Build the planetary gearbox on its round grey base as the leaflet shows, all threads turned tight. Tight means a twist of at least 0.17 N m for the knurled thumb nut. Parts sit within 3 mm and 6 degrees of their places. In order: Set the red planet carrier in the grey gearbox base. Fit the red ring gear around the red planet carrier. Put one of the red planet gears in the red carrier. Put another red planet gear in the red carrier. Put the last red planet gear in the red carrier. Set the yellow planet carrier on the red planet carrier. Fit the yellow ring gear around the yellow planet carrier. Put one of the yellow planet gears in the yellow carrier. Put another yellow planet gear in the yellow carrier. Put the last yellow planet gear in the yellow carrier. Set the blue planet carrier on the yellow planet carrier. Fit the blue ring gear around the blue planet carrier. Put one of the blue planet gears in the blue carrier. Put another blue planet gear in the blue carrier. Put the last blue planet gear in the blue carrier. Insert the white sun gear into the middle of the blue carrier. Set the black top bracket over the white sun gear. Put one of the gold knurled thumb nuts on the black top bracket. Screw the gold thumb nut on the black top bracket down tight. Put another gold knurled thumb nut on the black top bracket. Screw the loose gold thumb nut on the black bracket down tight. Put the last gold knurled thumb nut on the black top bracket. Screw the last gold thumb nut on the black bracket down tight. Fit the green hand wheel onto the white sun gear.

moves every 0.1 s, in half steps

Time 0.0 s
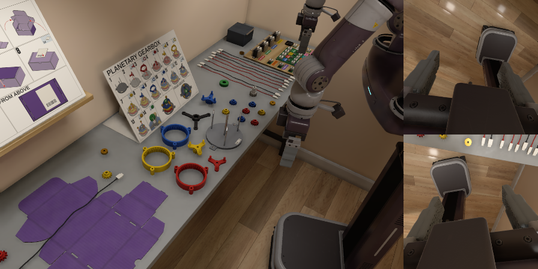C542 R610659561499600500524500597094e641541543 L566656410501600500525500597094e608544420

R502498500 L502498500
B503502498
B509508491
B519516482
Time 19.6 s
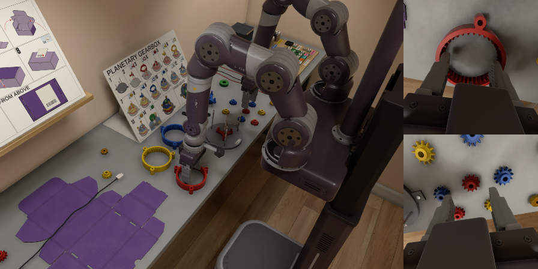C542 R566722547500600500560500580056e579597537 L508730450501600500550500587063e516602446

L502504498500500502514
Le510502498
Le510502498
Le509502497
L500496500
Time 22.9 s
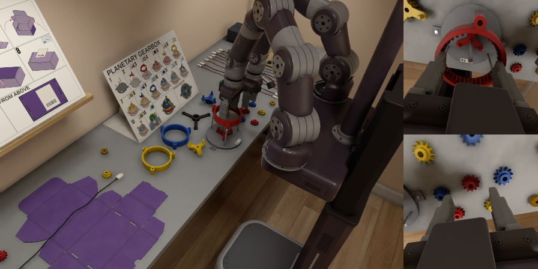C542 R567722548500600500560500580056e579597537 L541706507500600499556501583074e553589472

hold
hold
L500512498
L500528498
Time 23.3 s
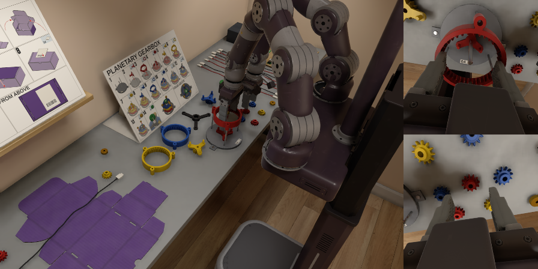C542 R567722548500600500560500580056e579597537 L541707507500600500556501583074e553589472

L500538498
L502538498
L502538498
R500502498500500500475 L500538498
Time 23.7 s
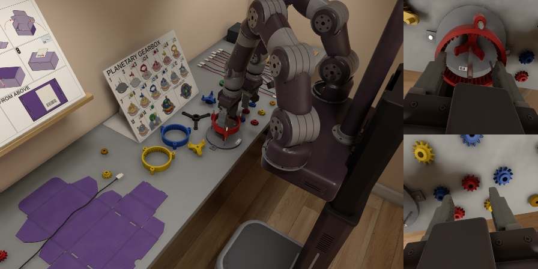C542 R566722548500600500560500580056e579597537 L541716507500600499556501583074e551595477

R502518498 L500538498
R502536498 L500536498
R502542498 L500532498
R500536498 L500528498
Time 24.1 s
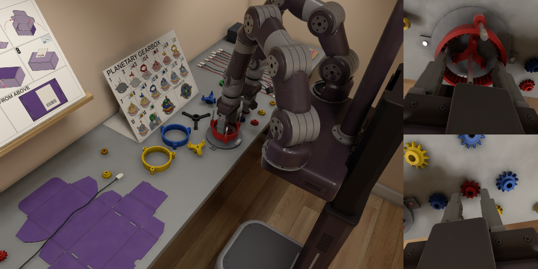C542 R567730548500600499560500580031e577603539 L541724507500600499556501583074e550601480

R500518498502498502500 L502524498
R501504496502498502478 L502518498500502502492
R500498498 L500510498
R502498498500500500500 L500502498
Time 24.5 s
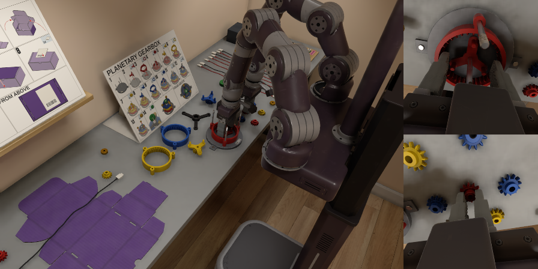C542 R567731548499600500559500581015e576605540 L541728507499600499557501582066e550605482

hold
R500498498 L500494498
R500498498500500500494 L500476498
R500496498 L502454498
